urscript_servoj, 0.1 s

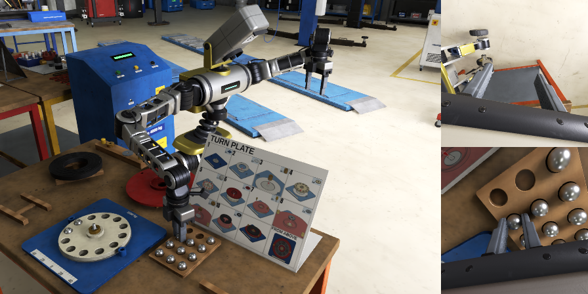R joints 82 81 -95 78 -89 77 98, 393 -553 25, 0 0 -100, 98 -21 0, 24. L joints 112 45 -76 101 -68 115 -42, 390 201 317, 0 0 -100, 97 -25 0, 70. Torso joints 415. Base. Camera 1100 -1151 793, -60 66 -45, 74 68 1
servoj([1.4277, 1.4184, -1.6548, 1.3537, -1.5453, 1.3465, 1.7144]) # right
rq_move(200) # right
servoj([1.9504, 0.7889, -1.3208, 1.7582, -1.1782, 2.0155, -0.7356]) # left
rq_move(92) # left
set_torso([0.415])
set_base([0.000, 0.000, 0.0000])

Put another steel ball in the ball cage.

servoj([1.4327, 1.4209, -1.6504, 1.3568, -1.5470, 1.3556, 1.7152]) # right
rq_move(216) # right
set_base([0.000, 0.000, 0.0004])
